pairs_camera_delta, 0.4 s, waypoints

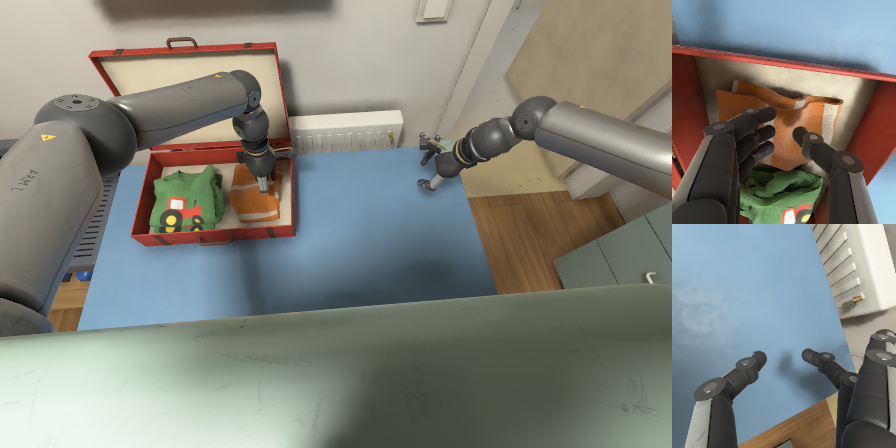R 239 -142 816, -32 12 94, 18 -97 19, 40, tips 0 -29 145, 23 98 133, 0 28 146, -23 103 129. L -202 -120 860, -7 43 90, 12 90 -42, 19, tips 0 19 145, 23 -18 147, 0 -18 147, -23 -18 146. Base. Head -5 64. Camera 804, 0 -44 -90

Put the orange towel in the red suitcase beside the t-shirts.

R: position x=+0 y=+0 z=+0 rotation rx=+0.0 ry=+0.0 rz=+0.0 grip=+1 thumb thumb_x=+0 thumb_y=+0 thumb_z=+0 index index_x=+0 index_y=+5 index_z=-5 middle middle_x=+0 middle_y=+0 middle_z=+0 ring ring_x=+0 ring_y=+0 ring_z=+0 | L: position x=-1 y=+0 z=+0 rotation rx=-0.1 ry=+0.2 rz=+0.5 grip=+4 thumb thumb_x=+0 thumb_y=+3 thumb_z=+0 index index_x=+0 index_y=-3 index_z=+0 middle middle_x=+0 middle_y=-3 middle_z=+0 ring ring_x=+0 ring_y=-3 ring_z=+0 | base forward=+0 left=+0 turn_left=+0.0
